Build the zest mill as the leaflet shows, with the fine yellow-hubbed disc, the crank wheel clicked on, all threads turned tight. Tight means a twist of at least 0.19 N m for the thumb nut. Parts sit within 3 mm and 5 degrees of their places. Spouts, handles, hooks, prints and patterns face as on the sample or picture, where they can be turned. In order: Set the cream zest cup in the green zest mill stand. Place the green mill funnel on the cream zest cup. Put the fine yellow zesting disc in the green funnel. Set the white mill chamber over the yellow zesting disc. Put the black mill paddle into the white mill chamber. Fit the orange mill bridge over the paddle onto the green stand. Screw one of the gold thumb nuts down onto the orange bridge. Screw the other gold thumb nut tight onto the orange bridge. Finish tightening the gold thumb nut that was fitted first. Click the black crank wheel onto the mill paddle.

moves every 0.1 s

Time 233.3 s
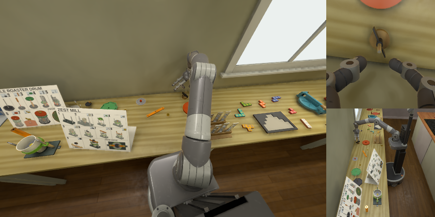C552 R558669453499600504403500476035t500466676i530624657m500524678r470625657e544572355 E484552

R500502509501488500500t500502499m500496499
Rt500505498i500497503m500489497r500497502
R500499500t500502500i500501500m500499500r500499500
Rt500507499i500498502m500494498r500499501
R500501500500501501500t500502501i500501499m500506502r500502498
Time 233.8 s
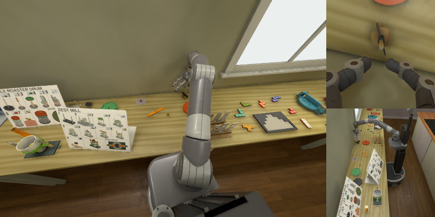C552 R558669455499600504405500469021t500473675i530623658m500518677r470624657e545575357 E484552

R501507497498501503500t500502500i500501499m500505501
R502514494495500504500t500500501
R502523495495500504500
R501528497497500504500r500503497
R500525498498500502500r500503497
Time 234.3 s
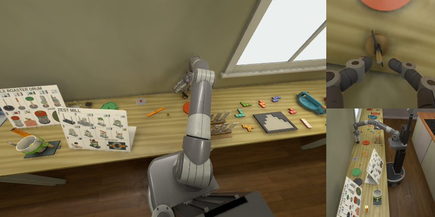C552 R559680452492600498405491470026t500474676i530625657m500523678r470619662e548583360 E484552

R501518500r500503497
R500510500r500506494
hold
hold
R500500500
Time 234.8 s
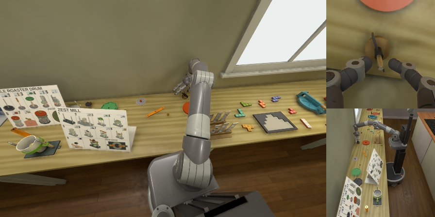C552 R559683452492600498405492470026t500474676i530625657m500523678r470619662e548586361 E484552

hold
Rt500506500m500495500
hold
Rt500506500m500495500
Rt500506500m500495500
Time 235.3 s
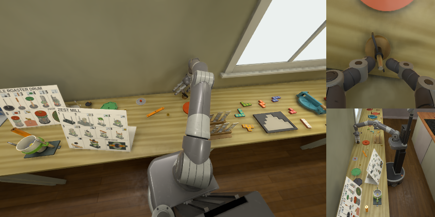C552 R559684452492600498405492470015t500479676i530625657m500518678r470619662e548586361 E484552

Rt500506500m500495500
Rt500506500m500495500
Rt500506500m500495500
Rt500501500m500499500
Rt500510495i500497503m500484493r500504497
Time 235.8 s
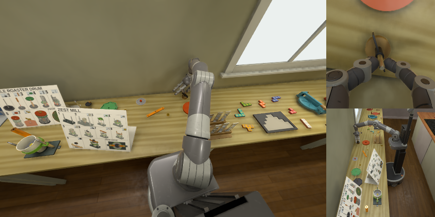C552 R559684452492600498405492470007t500485677i530625657m500515679r470619662e548586361 E484552

Rt500520490i500493506m500469483r500501500
Rt500527485m500460475r500496503
Ri500492506r500492506
Ri500492506r500492506
Ri500492506r500496503
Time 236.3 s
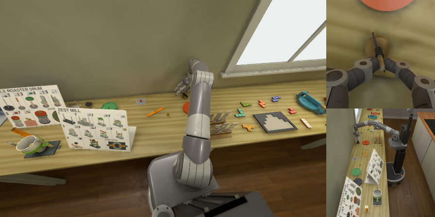C552 R559684452492600498405492470002t500487675i530613666m500513677r470609670e548586361 E484552

Ri500492505r500499501
Ri500492505
Ri500492505m500460476r500499500
R500491500i500492505
R500477500i500494503r500498501
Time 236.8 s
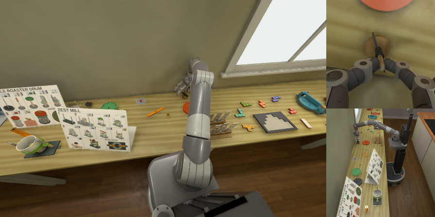C552 R558681452492600497405491470002t500487675i530601674m500513677r470607670e548585361 E484552

R500463498i500497501r500495503
R499452496
R499447493i500497501r500496502
R499447492
R499447491i500496502r500497501
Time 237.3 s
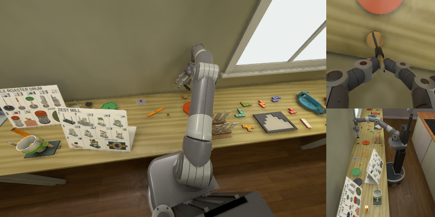C552 R558654449492600498405492470002t500487675i530597675m500513677r470601674e547572355 E484552

R498447491r500497501
R498447490r500496502
R498447490t500525487r500496502
R499447490
R498447490
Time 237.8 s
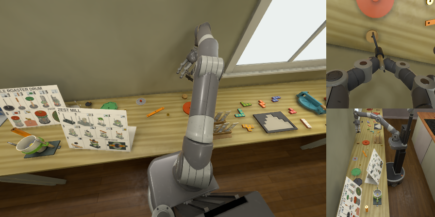C552 R557624444492600498405492470002t500487675i530595677m500513677r470596676e545562349 E484552

R498447490
R498448490
R498453492
R498463493
R499477496
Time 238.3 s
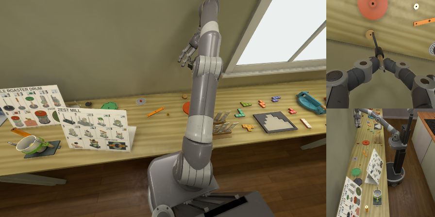C552 R556598440492600498405492470002t500487675i530595677m500513677r470596676e544562349 E484552

R499491498
hold
hold
hold
hold
hold
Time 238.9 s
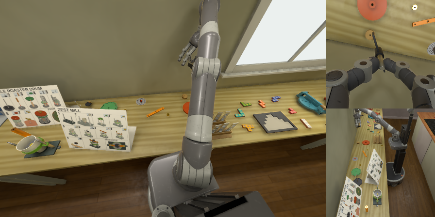C552 R556598439492600498405492470002t500487675i530595677m500513677r470596676e544564350 E484552

B499500503
B498500510
B497500517
B496500524
R499500500 B494500530
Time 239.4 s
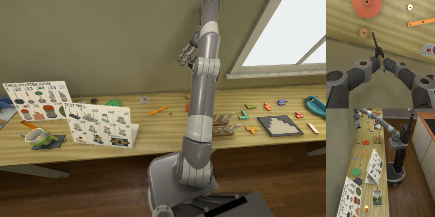C552 R556598439492600497405491470002t500487675i530595677m500513677r470596676e545564350 E484552

R499500500 B493500536
B491500542
R499499500 B490500548
B490499554
B489499559
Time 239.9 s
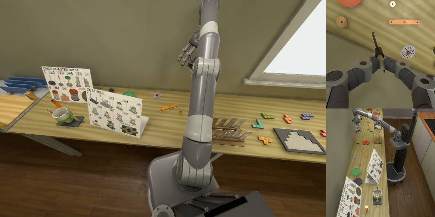C552 R556598439492600497405491470002t500487675i530595677m500513677r470596676e545564351 E484552

R499500500 B488499562
B487499566
R499499499 B486499570
B485499573
B485499576
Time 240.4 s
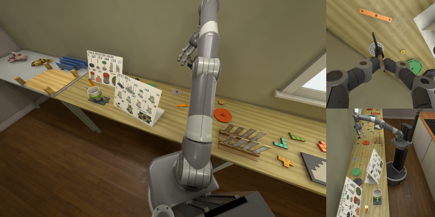C552 R555598439492600497405492470002t500487675i530595677m500513677r470596676e546564351 E484552

B484499579
B484499581
B484499581
B484499582
B484499582
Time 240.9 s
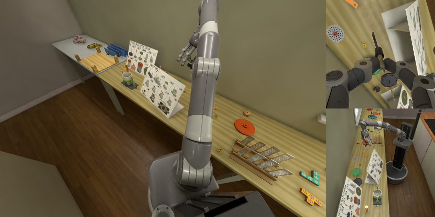C552 R555598439492600497405492470002t500487675i530595677m500513677r470596676e546564351 E484552

B484498581
B485498580
B485499576
B485499574
B486499573
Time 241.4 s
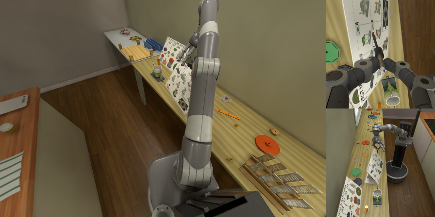C552 R555598439492600497405492470002t500487675i530595677m500513677r470596676e546564351 E484552

B487499570
B487499565
B488499560
B489499555
R501500500 B490499551
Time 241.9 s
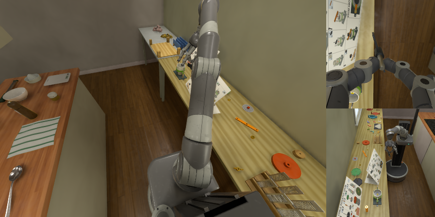C552 R555598439492600497405492470002t500487675i530595677m500513677r470596676e545563351 E484552

B491499545
R501499500 B492499539
B494499533
R501500500 B495499527
B496499521
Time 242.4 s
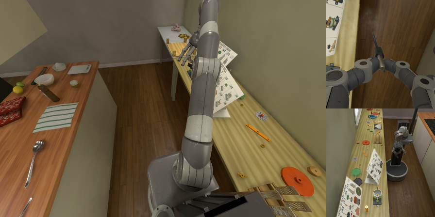C552 R556598439492600497405492470002t500487675i530595677m500513677r470596676e544564350 E484552

R501500500 B497499514
R502500500 B499499506
B502499501
B508499498
B514499497
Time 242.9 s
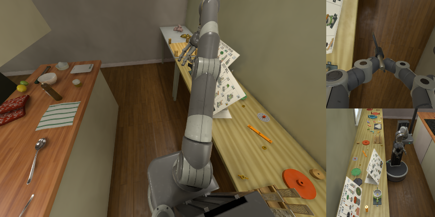C551 R556598439492600498405492470002t500487675i530595677m500513677r470596676e543564350 E484552

B521499497
B528499497
B535500497
B541500495
B546500491
